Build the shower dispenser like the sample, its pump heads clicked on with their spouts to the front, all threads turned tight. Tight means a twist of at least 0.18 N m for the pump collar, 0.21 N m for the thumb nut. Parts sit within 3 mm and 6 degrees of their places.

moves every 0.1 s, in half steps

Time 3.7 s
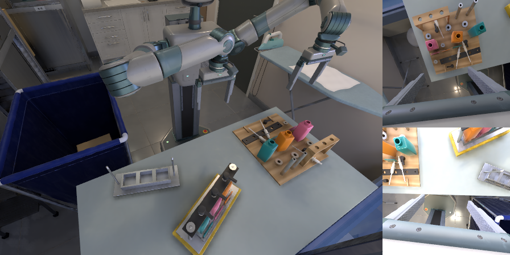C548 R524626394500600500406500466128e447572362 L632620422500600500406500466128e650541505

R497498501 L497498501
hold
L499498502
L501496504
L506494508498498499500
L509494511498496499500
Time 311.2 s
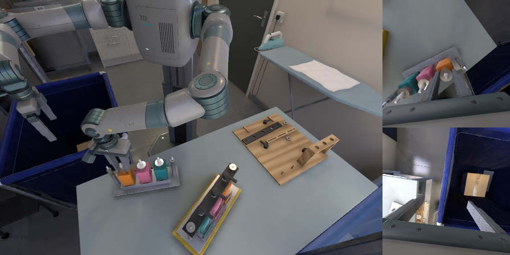C548 R350644373500600500454500589128e311567448 L431663335500600500403500523036e513572340

L502500501500648500500e489494501
L502500501500650500500
L502500501499650502500
L502500501499650502500e494494500
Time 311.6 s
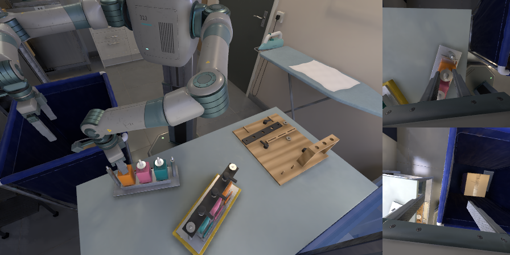C548 R350644373500600500454500589128e311567448 L431663335500600501449500586036e512571340

L502500501499648502500
L502500501497648501500
L502500501499648502500
L502500501499648502500e494496500
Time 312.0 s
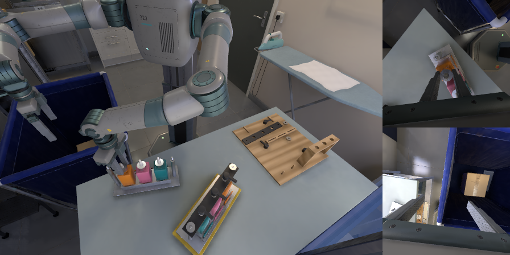C548 R350644373500600500454500589128e311567448 L431663335500600500527500596036e512570340

L502500501499648502500
L502500501499648502500
L502500501499650502500
L501500503499650502500e496500501
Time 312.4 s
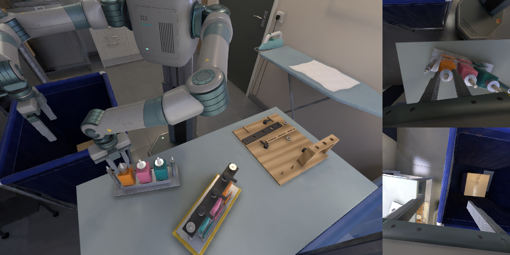C548 R350644373500600500454500589128e311567448 L431663335500600500583500555036e512569340

L501500503499648502500
L501500503499648502500
L501500503500648500500e496494501
L501500503500648500500
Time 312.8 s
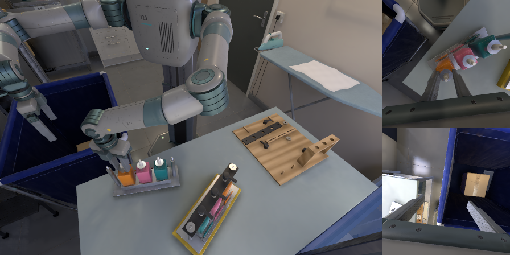C548 R350644373500600500454500589128e311567448 L431663335500600500595500468036e511568340

L501500503500648500500
L501500503500644500500e496498501
L502500501502618501500
L502500501502584501500
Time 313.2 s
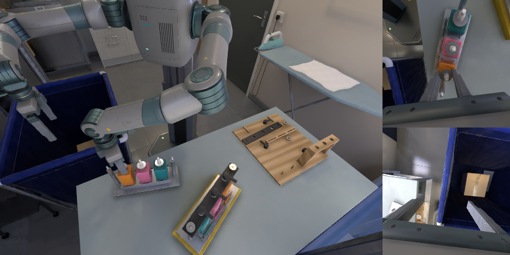C548 R350644373500600500454500589128e311568448 L430663335500600500546499411036e511567340

L502500501502548501500
L502500501499524502500
hold
hold
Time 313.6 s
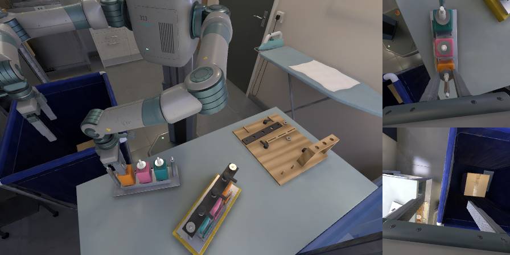C548 R350644373500600500454500589128e311568448 L430663335500600500526500404036e511567340

hold
hold
L502500501500486500510
L502500501500466500500
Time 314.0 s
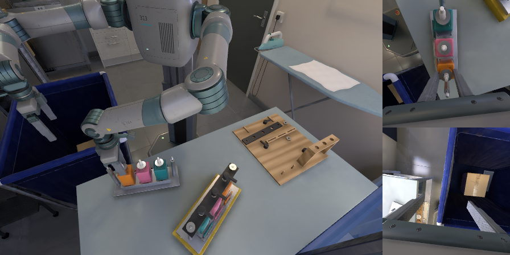C548 R350644373500600500454500589128e311568448 L430663335500600500528500404046e511567340

L504500501500428500500
L504498501500392500500e502502501
L506498502500368500500
L503498503499356502500
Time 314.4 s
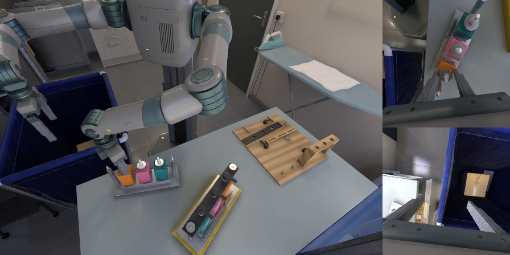C548 R350644373500600500454500589128e311568448 L430663335500600500575500434046e511568340

L503498503500350500500e497508501
L501498503500348500500
L502498501500348500500e497504501
L501500503500348500500
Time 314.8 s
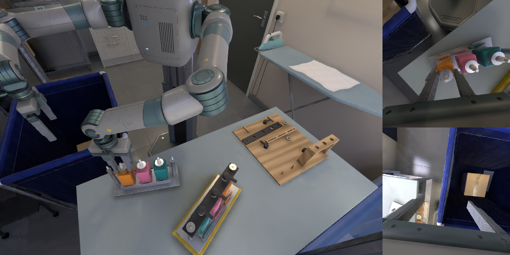C548 R350644373500600500454500589128e311567448 L430663335500600500599500510046e511569340

L502498501500348500500
L502498501500348500500e497508501
L504498501500348500500
L504498501498348499500
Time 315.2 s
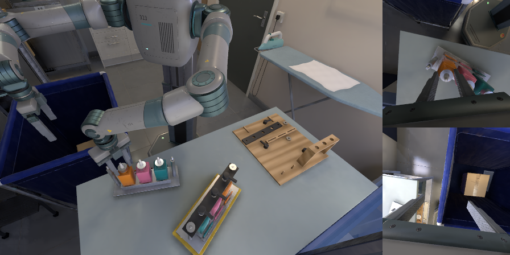C548 R350644373500600500454500589128e311567448 L430663335500600500568500574046e512570340

L503498503500348500500e496506501
L501498503500348500500
L501498503500348500500
L502498501500348500500e497508501
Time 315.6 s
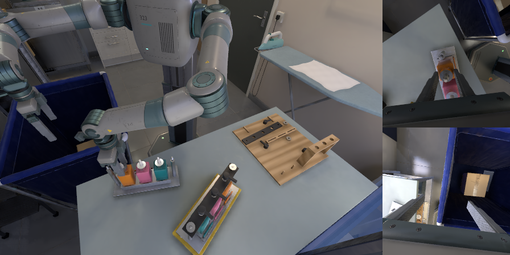C548 R350644373500600500454500589128e311567448 L430663335500600500481500598046e512570340

L504498501500348500500
L504498501500348500500
L503498503500348500500e497510501
L503498503500348500500
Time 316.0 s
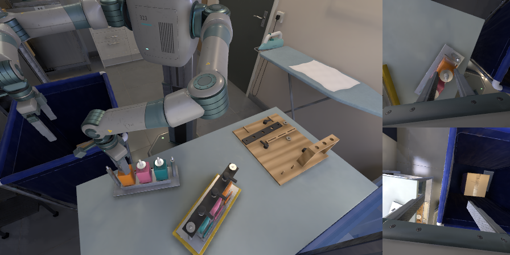C548 R350644373500600500454500589128e311567448 L430663335500600500415500552046e512572340

L501498503500348500500
L501498503500348500500e499512502
L502498501500348500500
L504498501500348500500e497510501
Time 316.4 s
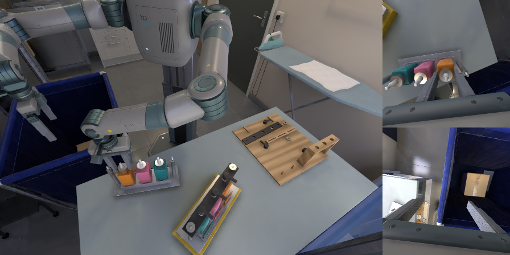C548 R350644373500600500454500589128e311567448 L430663335500600500404500473046e513573340

L504498501500348500500
L504498501500354500500
L502498501499378502500e497512501
L502498501498412499487
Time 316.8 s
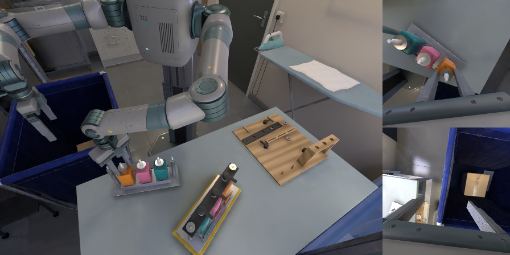C548 R350644373500600500454500589128e311567448 L430663335500600500448500414046e513575340

L504498501498464499500
L503498503500514500500
L504500501499568502500
L502500501499608502496e498492499
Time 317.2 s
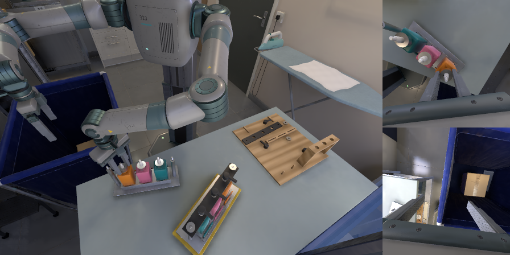C548 R350644373500600500454500589128e311567448 L430663335500600500447500415036e513575340

L502500501500634500500
L502500501500646500500
L502500501500650500500e494492500
L502500501500650500500
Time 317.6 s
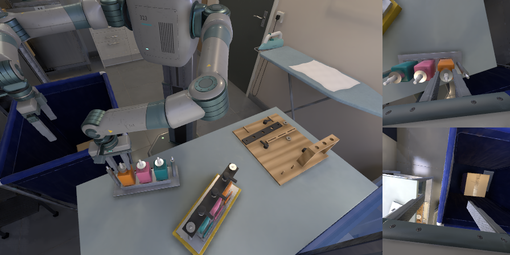C548 R350644373500600500454500589128e311567448 L431664335500600500401500484036e513573340

L502500501500650500500
L502500501500652500500e494490500
L502500501500652500500
L502500501500652500500
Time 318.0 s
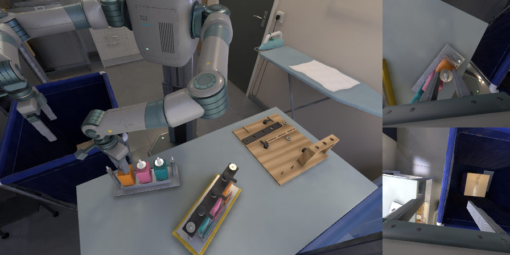C548 R350644373500600500454500589128e311568448 L431664335500600500421500562036e512572340

L502500501500652500500e496494501
L502500501499652502500
L502500501499652502500
L501500503499652502500e494494500
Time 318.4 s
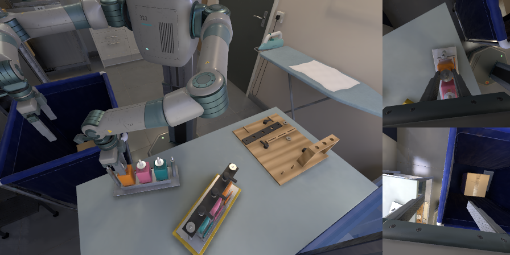C548 R350644373500600500454500589128e311567448 L431664335500600501492500600036e512571340

L501500503499652502500
L501500503499652502500
L502500501499652502500e494496500
L502500501499650502500
